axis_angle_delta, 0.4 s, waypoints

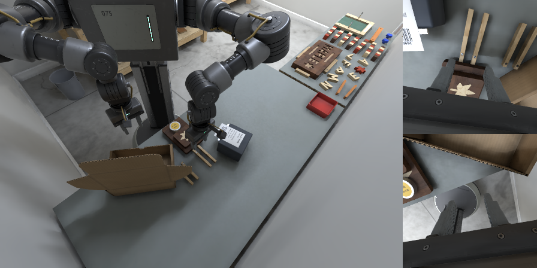R 447 -11 998, 0 0 -100, 52 -85 0, 47. L 505 244 948, 0 0 -100, 64 -77 0, 50. Base. Camera 871 190 1594, -53 9 -84, 10 99 4

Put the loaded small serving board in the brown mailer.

right position: -4.2 3.9 -0.9; rotation: -0.01 -0.01 1.00 8.0; gripper: 5.0
left position: 0.1 0.0 0.1; rotation: 0.44 -0.90 -0.07 0.4
base: 0.0 0.0 0.0
